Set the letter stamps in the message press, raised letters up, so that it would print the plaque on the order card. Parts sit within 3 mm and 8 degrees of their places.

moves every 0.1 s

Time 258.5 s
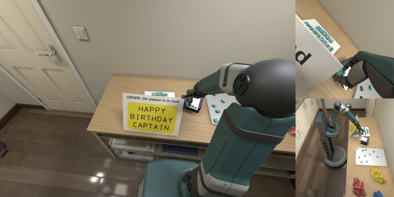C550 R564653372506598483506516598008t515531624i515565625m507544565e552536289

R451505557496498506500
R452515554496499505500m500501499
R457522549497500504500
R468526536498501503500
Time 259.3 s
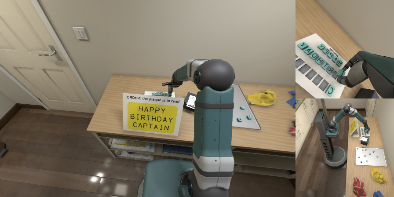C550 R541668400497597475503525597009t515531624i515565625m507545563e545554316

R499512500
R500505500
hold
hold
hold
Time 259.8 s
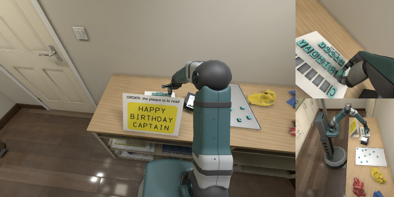C550 R540671400497597476503524597009t515531624i515565625m507545563e545555318

R499502498503500500500
R499504496505501501500
R500505496
R500506498
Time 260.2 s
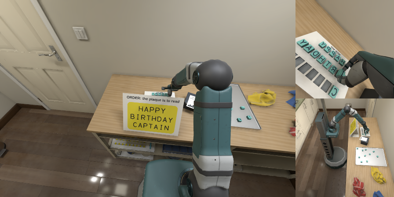C550 R540673399497598480504520598009t515531624i515565625m507545563e545555317

R500507499500500500500
R500506500
R501503501
R502501502501500500500
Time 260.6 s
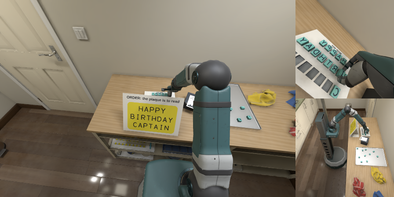C550 R540675399497598480504520598009t515531624i515565625m507545563e545556318

R502500501502500500500
R501501499503500500500
R500501498505500500500
R500502498507500500500
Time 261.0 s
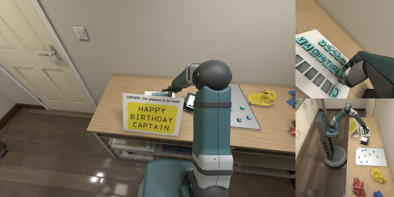C550 R541675399497599485504515599009t515531624i515565625m507545563e546555317

R500502497507500500500
R500502497506500500500
R500502498504500500500
R500501499503500500500t501506498i501493498
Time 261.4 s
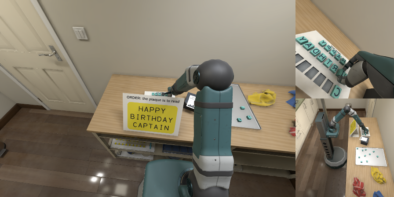C550 R541676398497600493504507600009t516531624i515565625m507545563e545554317

Rt500502500i500498500
Rt500499500i500501500
Rt500497500i500503500
Rt500497500i500503500
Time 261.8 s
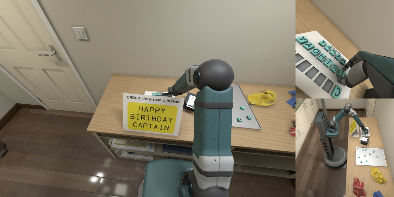C550 R541676398497600495504506600012t516529624i515567625m507545563e545554316

hold
Rt500497500i500501500m500499502
Rm500499506
Rm500499508
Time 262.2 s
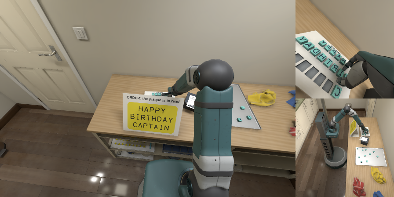C550 R541676398497600495504506600015t515526624i515569625m507544565e545554316

Rt500498500m500499507
Rm500500503
Rm499500502
Rm499500502
hold
Rm500500502
